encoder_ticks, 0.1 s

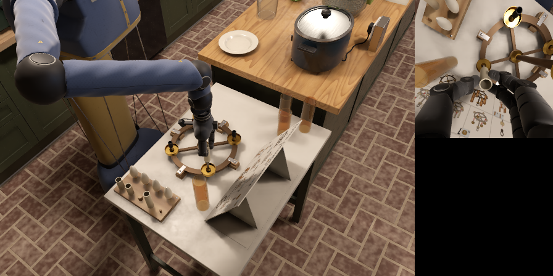R joints 101 45 -120 108 -66 2 43, 717 -283 182, -1 2 -100, -32 95 2, 13, tips 0 -18 176, 15 18 178, -15 16 178. Torso joints 843. Base. Camera 1180 -1000 1255, -34 54 -77, 88 46 -7
3197,2556,688,3272,1293,2067,2532,13,0,-18,176,15,18,178,-15,16,178,843,0,0,2048

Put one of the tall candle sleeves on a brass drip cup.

3165,2550,681,3256,1316,2045,2522,0,0,-8,171,15,8,174,-15,8,175,843,0,0,2048
